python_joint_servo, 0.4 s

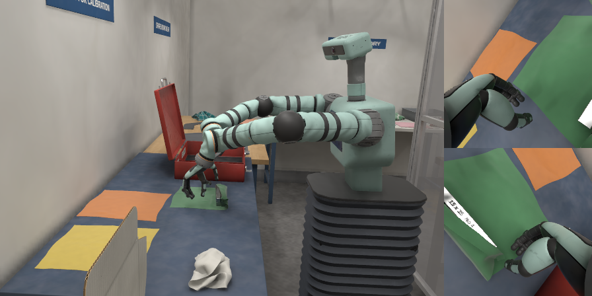R joints 98 19 -96 51 -101 81 -163, 564 -2 41, -52 -9 -85, 84 14 -53, 18, tips 12 24 104, 18 55 105, 4 55 105. L joints 90 56 -91 82 97 -62 60, 601 214 56, -22 3 -98, -97 13 22, 23, tips 13 -21 104, 17 -56 105, 3 -57 105. Torso joints 249. Base. Camera 457 1514 528, 5 -97 -23, -100 -6 4
right.servo_j([1.710, 0.333, -1.678, 0.888, -1.758, 1.421, -2.843])
right.gripper.move(0.018)
right.move_thumb(0.012, 0.024, 0.104)
right.move_index(0.018, 0.055, 0.105)
right.move_middle(0.004, 0.055, 0.105)
left.servo_j([1.563, 0.985, -1.595, 1.437, 1.694, -1.075, 1.045])
left.gripper.move(0.023)
left.move_thumb(0.013, -0.021, 0.104)
left.move_index(0.017, -0.056, 0.105)
left.move_middle(0.003, -0.057, 0.105)
torso.move(0.249)
base.move(0.000, 0.000, 0.000)

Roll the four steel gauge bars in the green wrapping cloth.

right.servo_j([1.712, 0.435, -1.681, 1.054, -1.871, 1.242, -2.644])
right.gripper.move(0.024)
right.move_thumb(0.013, 0.021, 0.104)
right.move_index(0.018, 0.057, 0.106)
right.move_middle(0.003, 0.057, 0.105)
left.servo_j([1.528, 0.910, -1.579, 1.322, 1.519, -0.933, 1.050])
left.gripper.move(0.022)
left.move_thumb(0.013, -0.022, 0.104)
